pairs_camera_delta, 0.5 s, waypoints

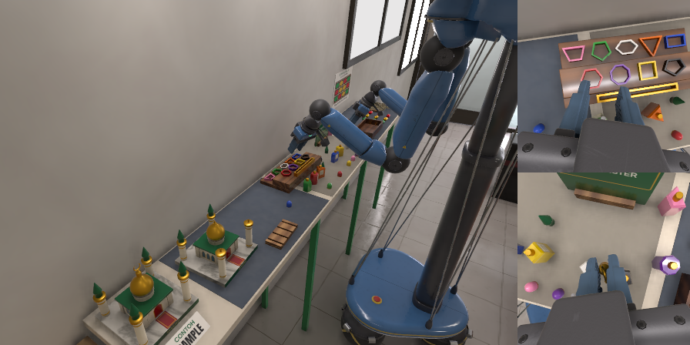R 477 -253 1686, -47 71 52, 18 -50 85, 13. L 150 -100 1322, -31 55 78, 79 -30 53, 34. Base. Camera 754, -1 -86 -50

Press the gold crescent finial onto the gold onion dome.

R: position x=+0 y=+0 z=+0 grip=-12 | L: position x=+111 y=-84 z=+146 rotation rx=+0.4 ry=+20.8 rz=+11.6 | base forward=+0 left=+0 turn_left=+0.0
